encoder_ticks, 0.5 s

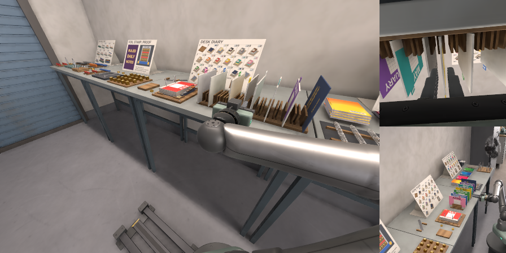R joints -76 -41 -35 134 68 -95 -83, 403 -106 71, 72 -69 0, 69 72 0, 16. Torso joints 76. Base. Head -9 34. Camera 20 137 256, 82 -12 -56, -15 -99 0
1184,1577,1653,3569,2825,968,1105,16,76,0,0,2048,1950,2435

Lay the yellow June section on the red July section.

1180,1574,1590,3544,2782,1015,1099,16,76,0,0,2048,1950,2436
